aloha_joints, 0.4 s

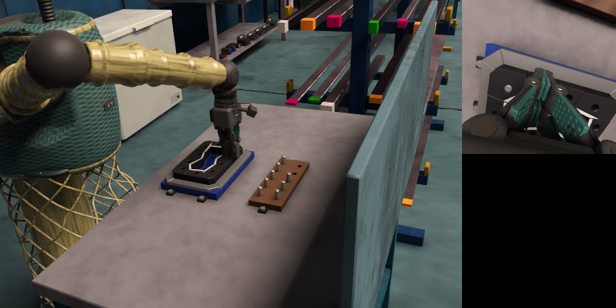R joints 119 38 58 117 -75 -69 79, 644 -102 66, 1 0 -100, -16 -99 0, 0. Torso joints 581. Base. Camera 1035 -1237 687, -29 84 -47, 95 29 -8
[2.075, 0.658, 1.018, 2.041, -1.310, -1.201, 1.385, 0.00, 0.581, 0.000, 0.000, 0.000]

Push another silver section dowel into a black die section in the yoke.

[2.088, 0.665, 1.031, 2.018, -1.297, -1.227, 1.359, 0.00, 0.580, 0.000, 0.000, 0.000]
